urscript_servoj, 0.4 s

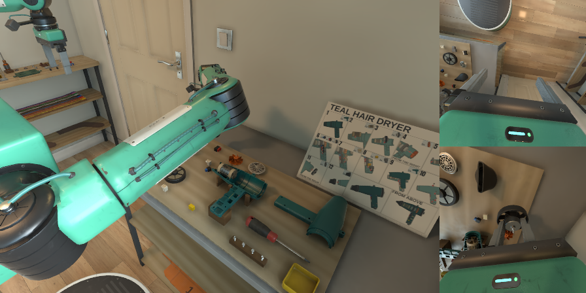R joints 102 7 -111 60 108 -80 116, 723 -24 134, 2 -4 -100, 91 41 0, 35. L joints 4 122 22 122 130 -92 38, 379 373 367, 0 0 -100, 0 100 0, 110. Torso joints 572. Base. Camera 67 -594 651, 63 51 -58, 64 -77 2
servoj([1.7746, 0.1276, -1.9332, 1.0552, 1.8766, -1.4004, 2.0163]) # right
rq_move(175) # right
servoj([0.0646, 2.1244, 0.3819, 2.1277, 2.2709, -1.6113, 0.6654]) # left
rq_move(0) # left
set_torso([0.572])
set_base([0.000, 0.000, 0.0000])

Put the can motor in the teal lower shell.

servoj([1.7253, 0.5104, -1.7899, 1.2822, 2.0872, -1.3228, 1.9723]) # right
rq_move(199) # right
servoj([0.0672, 2.1217, 0.3796, 2.1268, 2.2689, -1.6139, 0.6636]) # left
set_base([0.000, 0.000, 0.0003])
